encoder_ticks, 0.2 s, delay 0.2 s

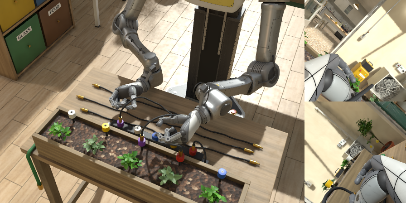R joints 17 23 -43 105 124 66 -14, 670 -126 91, 92 38 -4, 39 -92 4, 13, tips 16 30 122, 18 72 124, 7 48 77, -11 43 71. L joints 27 15 -22 90 22 -25 88, 782 71 195, 39 -91 -15, -92 -40 1, 13, tips 16 -30 122, 18 -72 124, 7 -46 79, -11 -43 73. Torso joints 743. Base. Camera 1452 369 1097, -62 -29 -72, -43 90 1
2246,2312,1563,3240,3461,2794,1887,13,16,30,122,18,72,124,7,48,77,-11,43,71,2360,2221,1800,3073,2300,1758,3053,13,16,-30,122,18,-72,124,7,-46,79,-11,-43,73,743,0,0,2048

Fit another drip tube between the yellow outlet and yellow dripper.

2264,2575,1511,3333,3565,2500,1938,12,16,30,123,18,71,124,7,48,79,-11,43,71,2275,2247,1825,3285,2120,1493,3069,12,16,-30,122,18,-70,124,7,-47,80,-11,-43,71,743,0,0,2048
